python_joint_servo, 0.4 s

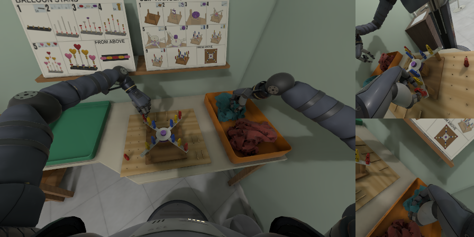R joints 66 64 -62 107 68 -64 23, 564 -287 221, 0 0 -100, 95 32 0, 8, tips 15 31 125, 16 63 126, 6 44 74, -10 40 66, -21 39 60. L joints 87 32 -99 58 132 -88 -104, 568 185 164, -2 -3 -100, 59 81 -3, 7, tips 15 -31 124, 16 -63 126, 7 -43 70, -10 -39 62, -21 -39 57. Torso joints 707. Base. Head 0 49. Camera 128 0 636, 66 0 -75, 0 -100 0
right.servo_j([1.153, 1.119, -1.082, 1.864, 1.188, -1.123, 0.407])
right.gripper.move(0.008)
right.move_thumb(0.015, 0.031, 0.125)
right.move_index(0.016, 0.063, 0.126)
right.move_middle(0.006, 0.044, 0.074)
right.move_ring(-0.010, 0.040, 0.066)
right.move_little(-0.021, 0.039, 0.060)
left.servo_j([1.520, 0.554, -1.725, 1.008, 2.296, -1.539, -1.818])
left.gripper.move(0.007)
left.move_thumb(0.015, -0.031, 0.124)
left.move_index(0.016, -0.063, 0.126)
left.move_middle(0.007, -0.043, 0.070)
left.move_ring(-0.010, -0.039, 0.062)
left.move_little(-0.021, -0.039, 0.057)
torso.move(0.707)
base.move(0.000, 0.000, 0.000)
head.move(0.000, 0.853)

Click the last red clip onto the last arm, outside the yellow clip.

right.gripper.move(0.007)
left.servo_j([1.565, 0.566, -1.697, 1.030, 2.299, -1.582, -1.773])
left.move_thumb(0.015, -0.032, 0.124)
left.move_index(0.016, -0.062, 0.126)
left.move_middle(0.006, -0.043, 0.072)
left.move_ring(-0.010, -0.040, 0.065)
left.move_little(-0.021, -0.039, 0.060)
